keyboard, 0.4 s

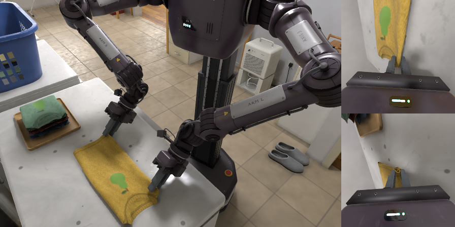R -240 643 619, -55 71 -45, 54 71 45, 14. L -50 644 388, -55 71 -44, 55 71 45, 15. Base. Camera 665, 0 66 75, 100 0 0

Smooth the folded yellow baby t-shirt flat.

R> d11 r4 w10 L> d11 r5 w10
